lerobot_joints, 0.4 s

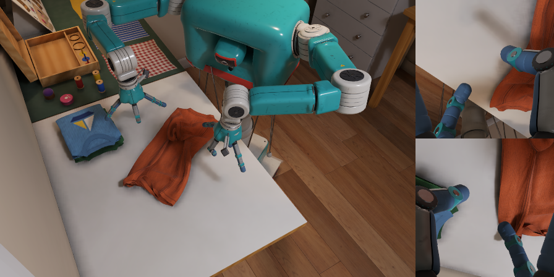R joints 90 47 -71 92 97 -89 15, 493 -137 134, 0 7 -100, 65 76 5, 45, tips 0 -29 123, 95 0 110, 0 29 123, -96 0 108. L joints 95 60 -82 102 -74 76 39, 471 180 135, 1 -15 -99, 93 -37 6, 46, tips 0 30 123, 96 0 108, 0 -30 123, -96 0 108. Torso joints 369. Base. Camera 1077 497 982, -55 -34 -76, -53 85 0
{"right_j1.pos": 89.7, "right_j2.pos": 46.7, "right_j3.pos": -71.0, "right_j4.pos": 92.3, "right_j5.pos": 96.9, "right_j6.pos": -88.5, "right_j7.pos": 15.1, "right_grip.pos": 36, "right_thumb_x.pos": 0.0, "right_thumb_y.pos": -29.1, "right_thumb_z.pos": 123.2, "right_index_x.pos": 95.1, "right_index_y.pos": 0.0, "right_index_z.pos": 109.6, "right_middle_x.pos": 0.0, "right_middle_y.pos": 29.4, "right_middle_z.pos": 123.0, "right_ring_x.pos": -95.9, "right_ring_y.pos": 0.0, "right_ring_z.pos": 108.2, "left_j1.pos": 95.1, "left_j2.pos": 59.7, "left_j3.pos": -82.2, "left_j4.pos": 102.2, "left_j5.pos": -74.4, "left_j6.pos": 76.2, "left_j7.pos": 38.6, "left_grip.pos": 37, "left_thumb_x.pos": 0.0, "left_thumb_y.pos": 29.8, "left_thumb_z.pos": 123.5, "left_index_x.pos": 96.5, "left_index_y.pos": 0.0, "left_index_z.pos": 108.3, "left_middle_x.pos": 0.0, "left_middle_y.pos": -30.1, "left_middle_z.pos": 123.3, "left_ring_x.pos": -96.1, "left_ring_y.pos": 0.0, "left_ring_z.pos": 108.4, "t1.pos": 368.8, "forward.pos": 0.0, "left.pos": 0.0, "turn_left.pos": 0.0}

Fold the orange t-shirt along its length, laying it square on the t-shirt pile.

{"right_j1.pos": 89.7, "right_j2.pos": 47.5, "right_j3.pos": -70.4, "right_j4.pos": 90.6, "right_j5.pos": 97.1, "right_j6.pos": -89.0, "right_j7.pos": 10.7, "right_grip.pos": 37, "right_thumb_x.pos": 0.0, "right_thumb_y.pos": -28.9, "right_thumb_z.pos": 123.2, "right_index_x.pos": 97.3, "right_index_y.pos": 0.0, "right_index_z.pos": 107.4, "right_middle_x.pos": 0.0, "right_middle_y.pos": 30.1, "right_middle_z.pos": 122.9, "right_ring_x.pos": -95.8, "right_ring_y.pos": 0.0, "right_ring_z.pos": 108.8, "left_j1.pos": 95.4, "left_j2.pos": 59.2, "left_j3.pos": -81.9, "left_j4.pos": 103.1, "left_j5.pos": -74.5, "left_j6.pos": 76.4, "left_j7.pos": 37.9, "left_grip.pos": 36, "left_thumb_x.pos": 0.0, "left_thumb_y.pos": 29.5, "left_thumb_z.pos": 123.5, "left_index_x.pos": 96.5, "left_index_y.pos": 0.0, "left_index_z.pos": 108.6, "left_middle_x.pos": 0.0, "left_middle_y.pos": -29.6, "left_middle_z.pos": 123.4, "left_ring_x.pos": -96.7, "left_ring_y.pos": 0.0, "left_ring_z.pos": 108.9, "t1.pos": 368.8, "forward.pos": -0.2, "left.pos": 0.0, "turn_left.pos": 0.0}
